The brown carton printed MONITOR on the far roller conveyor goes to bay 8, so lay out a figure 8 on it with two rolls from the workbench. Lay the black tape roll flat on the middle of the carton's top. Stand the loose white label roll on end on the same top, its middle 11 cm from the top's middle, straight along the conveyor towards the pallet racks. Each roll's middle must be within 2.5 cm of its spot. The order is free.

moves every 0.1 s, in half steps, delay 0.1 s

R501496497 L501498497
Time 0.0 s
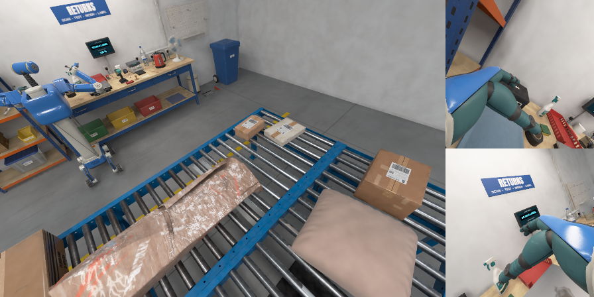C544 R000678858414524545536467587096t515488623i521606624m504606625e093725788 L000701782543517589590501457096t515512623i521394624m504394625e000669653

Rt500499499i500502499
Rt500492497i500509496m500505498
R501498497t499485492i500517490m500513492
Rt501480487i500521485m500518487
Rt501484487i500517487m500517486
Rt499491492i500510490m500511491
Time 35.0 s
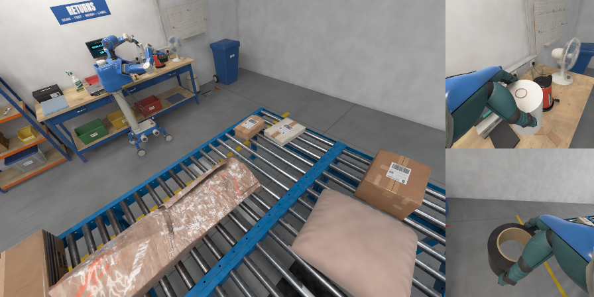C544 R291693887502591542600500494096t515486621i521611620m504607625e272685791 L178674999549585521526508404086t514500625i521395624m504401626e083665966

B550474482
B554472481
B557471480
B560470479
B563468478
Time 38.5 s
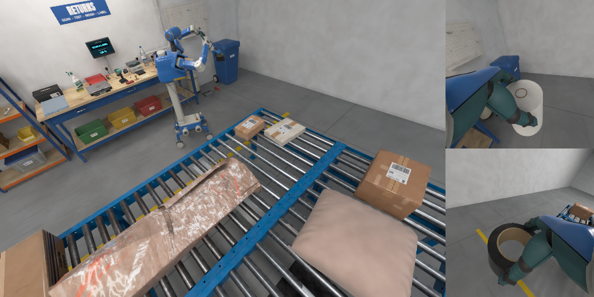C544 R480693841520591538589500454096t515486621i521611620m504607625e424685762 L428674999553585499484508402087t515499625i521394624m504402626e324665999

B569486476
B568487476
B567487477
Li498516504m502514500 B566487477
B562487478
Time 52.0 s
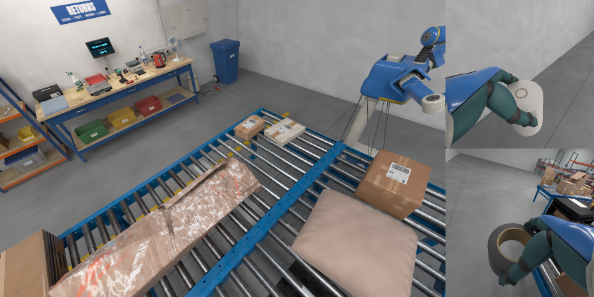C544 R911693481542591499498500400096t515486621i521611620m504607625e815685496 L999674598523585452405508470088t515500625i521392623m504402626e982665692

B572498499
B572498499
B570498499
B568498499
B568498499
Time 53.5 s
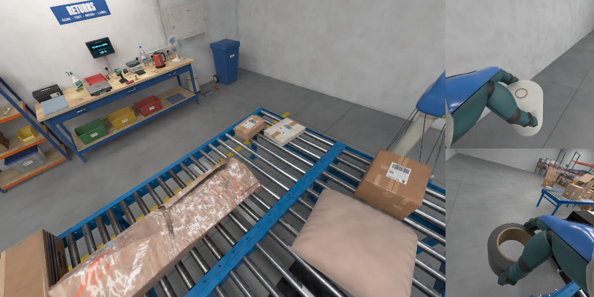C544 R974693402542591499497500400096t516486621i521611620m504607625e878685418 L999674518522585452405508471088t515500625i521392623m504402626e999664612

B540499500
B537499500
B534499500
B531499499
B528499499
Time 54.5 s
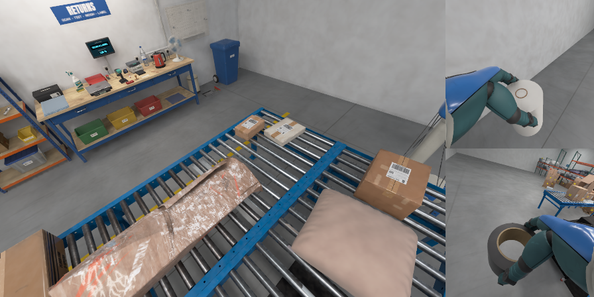C544 R993693378542591499497500400096t516486621i521611620m504607625e897685395 L999674493522585452405508471088t515500625i521392623m504402626e999664588

B507499500
hold
B502500499
B504500498
B509501496
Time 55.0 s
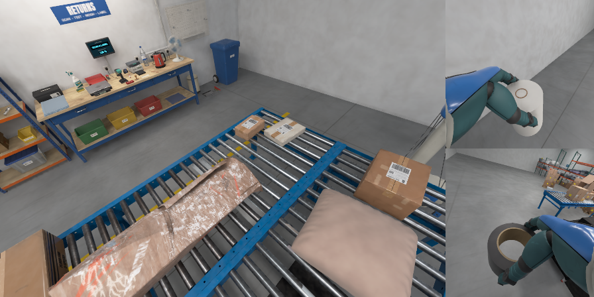C544 R993693376542591499497500400096t516486621i521611620m504607625e898685393 L999674491522585452405508472088t515500625i521392623m504402625e999664586

Rt499515503 B513501494
B517500492
B521499491
B526500489
B530500487
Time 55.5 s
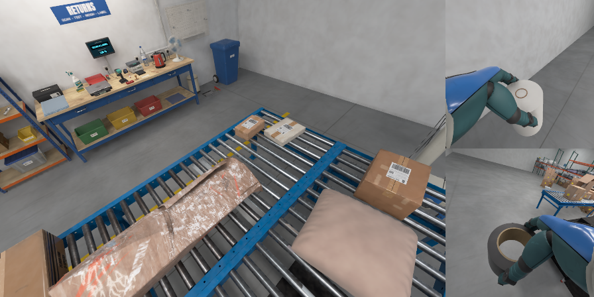C544 R996693369542591498494500400096t516486621i521611620m504607625e900685389 L999674481520585451404508474088t515500625i521393623m504402625e999665578

B534500485
B537500483
B541500482
B544499480
B548499478
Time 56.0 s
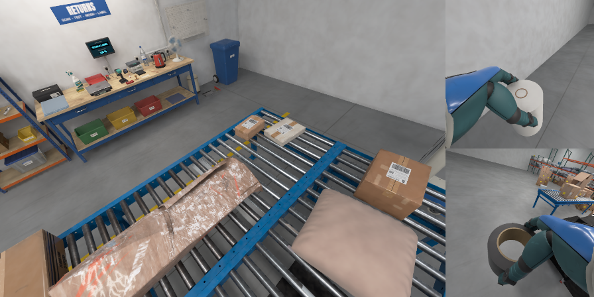C544 R999693348542591494487500401096t516486621i521611620m504607625e905685374 L999674451517585450402508481088t515500625i521393624m504402625e999665549

B551499477
B555499476
B558499475
B560499473
B562499472
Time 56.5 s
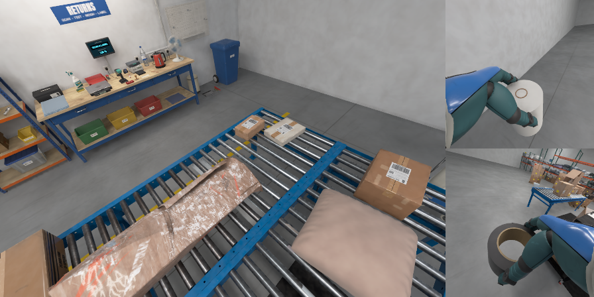C544 R999693321541591491478500403096t516486621i521611620m504607625e910685355 L999674411512585448401508490088t515500625i521393624m504402625e999665512

B564499471
B566499470
B569499469
B570499469
B572498468
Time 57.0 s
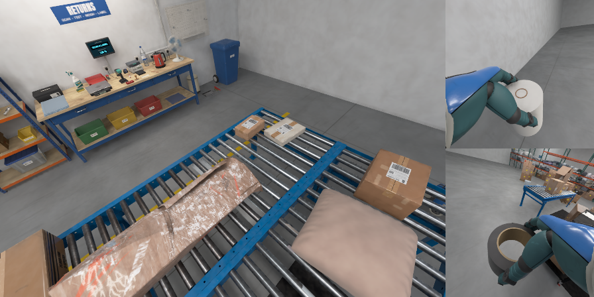C544 R999693291540591486468500405096t516486621i521611620m504607625e913685337 L999674366507585447400508500088t515500625i521393624m504402625e999665474

B574498467
B574498467
B575498466
B576498466
Rt498515503 B575499466
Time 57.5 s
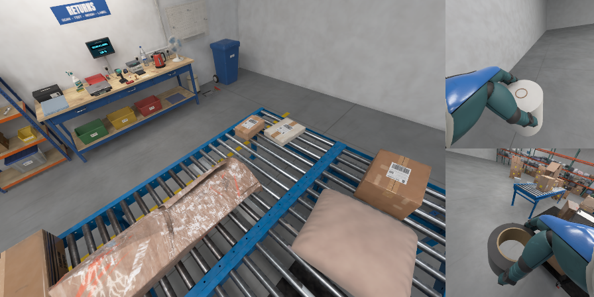C544 R994693250538591481455500411096t516486621i521611620m504607625e914685306 L999674304499585447401508514088t515500625i521393624m504402625e999665409

B576499466
B574498467
B576498466
B574498467
B574498467
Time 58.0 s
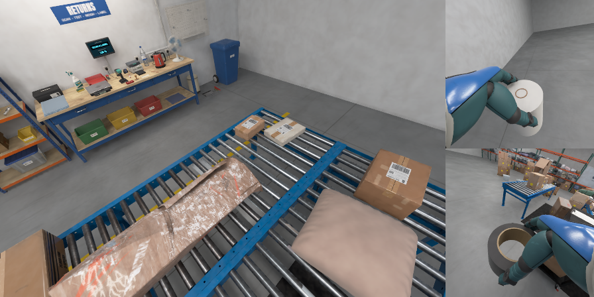C544 R984693214535591476444500417096t515486621i521611620m504607625e912685279 L999674248493585447404508527088t515500625i521393624m504402625e999665351

B571498468
B570499469
B568499470
B566499470
B564499471
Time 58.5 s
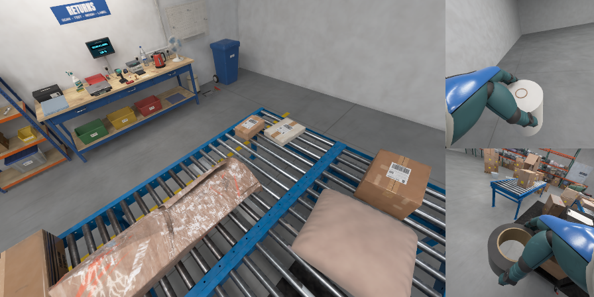C544 R970693182532591473435500424096t515486621i521611620m504607625e906685255 L999674196486585449408508538088t515500625i521393624m504402625e999665298

B563499472
B560499473
B557499474
B553499476
B551499478
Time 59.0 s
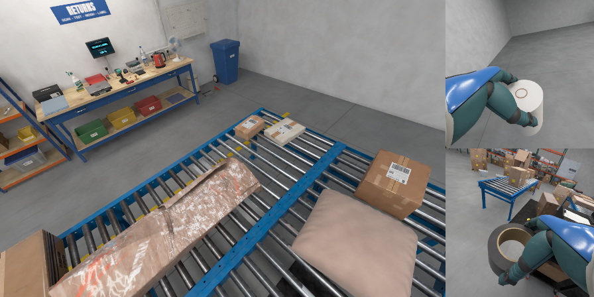C544 R956693156529591470427500431096t515486621i521611620m504607625e899685236 L999675153481585451412508547088t515500625i521393624m504402625e999665253

B548499479
B544499480
Rt500514503 B541500481
B537500484
B533500485
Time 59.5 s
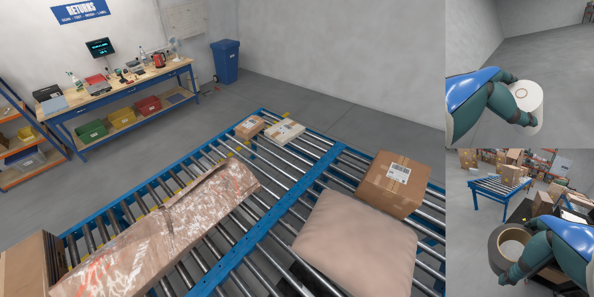C544 R943693138527591467422500437096t515486621i521611620m504607625e893685221 L999674123478585452416508553088t515500625i521393624m504402625e999664220

B529500487
B525500489
B521500491
B516500492
B513500494
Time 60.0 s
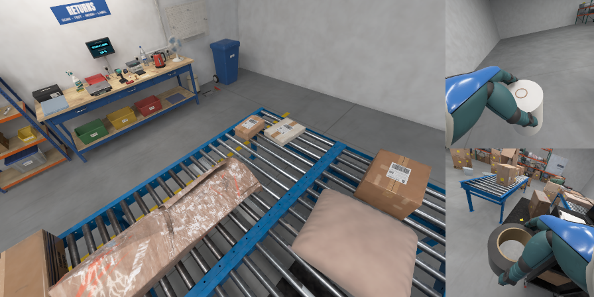C544 R936693129526591466420500440096t515486621i521611620m504607625e889685214 L999674107476585453418508557088t515500625i521393624m504402625e999664202

B508500496
B504500498
hold
hold
hold
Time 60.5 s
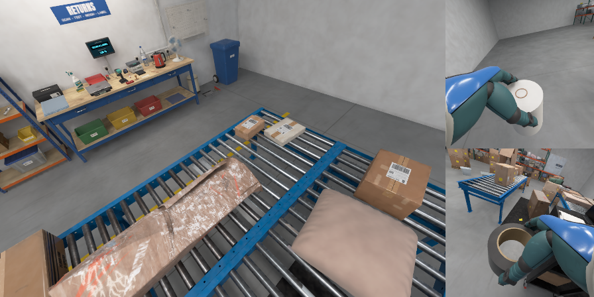C544 R934693127525591466419500441096t515486621i521611620m504607625e889685213 L999674105476585453419508557088t515500625i521393624m504402625e999664199

hold
hold
hold
B503500499
B507500498
